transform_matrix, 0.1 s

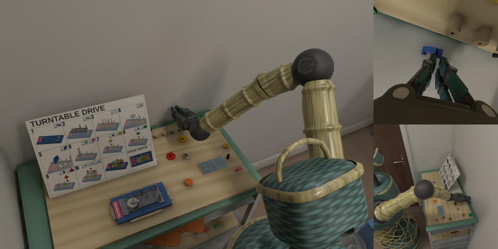R 865 -54 86, 92 8 -39, -9 100 -1, 10. Camera -80 359 1059, 63 -32 -71, -37 -92 8
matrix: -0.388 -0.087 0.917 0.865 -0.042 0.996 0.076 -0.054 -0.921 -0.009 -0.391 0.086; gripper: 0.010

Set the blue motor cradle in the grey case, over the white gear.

matrix: -0.467 -0.086 0.880 0.834 -0.096 0.994 0.046 -0.043 -0.879 -0.063 -0.472 0.099; gripper: 0.007
